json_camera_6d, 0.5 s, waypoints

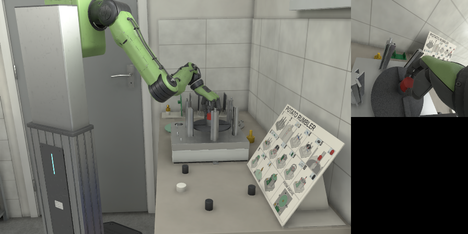R 165 -14 1471, 6 94 33, 84 13 -53, 26, tips 8 24 123, 27 64 124, 7 67 125, -10 43 55. Base. Camera 1360, -2 -95 -30
{"arm": {"position": [0.165, -0.014, 1.471], "rotation": [0.544, -0.311, 0.780, 0.837, 0.133, -0.531], "gripper": 0.026, "thumb": [0.008, 0.024, 0.123], "index": [0.027, 0.064, 0.124], "middle": [0.007, 0.067, 0.125], "ring": [-0.010, 0.043, 0.055]}, "base": [0.000, 0.000, 0.000]}

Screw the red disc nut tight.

{"arm": {"position": [0.165, -0.013, 1.470], "rotation": [0.541, -0.310, 0.781, 0.839, 0.135, -0.528], "gripper": 0.031, "thumb": [0.008, 0.021, 0.123], "index": [0.027, 0.067, 0.125], "middle": [0.005, 0.070, 0.125], "ring": [-0.010, 0.043, 0.056]}, "base": [0.000, 0.000, 0.000]}
